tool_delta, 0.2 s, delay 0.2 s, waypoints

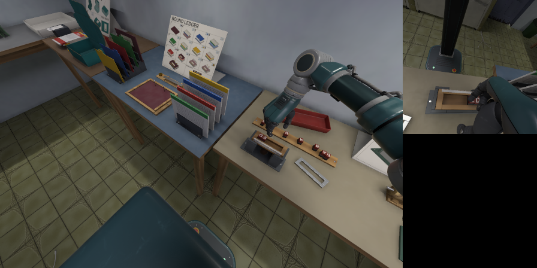R 279 429 331, 31 95 -1, -87 28 -40, 30, tips 15 16 124, 15 78 125, 6 44 73, -10 41 64, -21 39 59. Base. Camera 570, 0 81 59, 100 0 0

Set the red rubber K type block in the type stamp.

R511459517517521576499t500500500i500500500m500500500r500500502l500500500 B500500500
